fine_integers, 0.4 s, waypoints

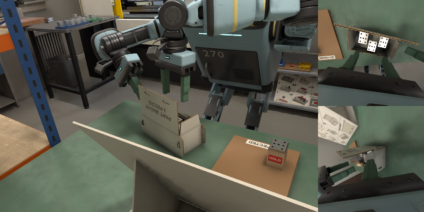R 570 -95 112, 31 70 -64, -8 -65 -75, 0. L 571 31 144, 5 -3 -100, -30 -95 1, 67. Base. Camera 1111 377 445, -71 -53 -47, -56 82 -9
57013,-9467,11231,-22712,2552,-3223,0,57142,3100,14373,30860,-4741,790,6656,0,0,0

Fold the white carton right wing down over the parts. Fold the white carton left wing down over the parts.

56959,-9422,11235,-22715,2538,-3191,140,57863,5602,14707,29120,-4783,5330,10976,17,-16,-1
